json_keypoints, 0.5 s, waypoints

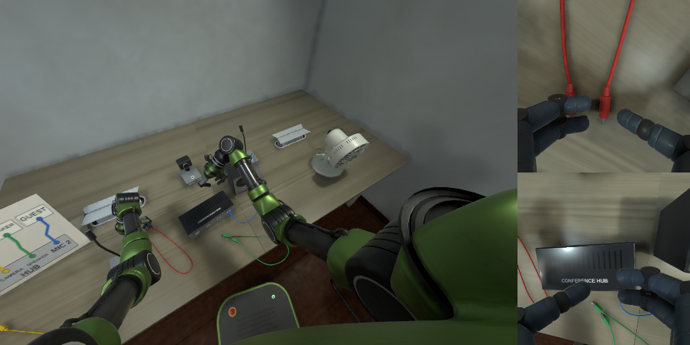R 618 52 960, 9 22 -97, 40 -90 -17, 26, tips 0 -22 129, 12 21 130, -12 21 131. L 567 448 768, 4 -3 -100, -67 74 -4, 27, tips 0 22 130, 12 -21 131, -12 -22 130. Base. Camera 108 -20 1630, 60 -18 -78, -28 -96 0
{"right": {"points": [606.4, 25.0, 1076.3, 608.5, 72.6, 963.8, 626.9, 30.6, 956.0], "thumb": [0.0, -22.3, 129.5], "index": [11.5, 21.3, 130.4], "middle": [-11.5, 21.3, 130.8]}, "left": {"points": [562.3, 451.1, 887.5, 551.0, 465.0, 766.6, 582.1, 430.5, 768.7], "thumb": [0.0, 22.3, 129.6], "index": [11.5, -21.1, 130.9], "middle": [-11.5, -21.7, 130.3]}, "base": [0.0, 0.0, 0.000]}

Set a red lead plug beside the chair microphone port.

{"right": {"points": [606.1, 24.5, 1076.5, 608.2, 72.2, 964.0, 626.6, 30.1, 956.1], "thumb": [0.0, -22.2, 129.6], "index": [11.5, 21.4, 130.3], "middle": [-11.5, 21.4, 130.8]}, "left": {"points": [560.7, 450.4, 865.6, 549.2, 464.1, 744.7, 580.6, 429.9, 746.7], "thumb": [0.0, 23.1, 129.7], "index": [11.5, -21.0, 131.0], "middle": [-11.5, -20.9, 130.4]}}
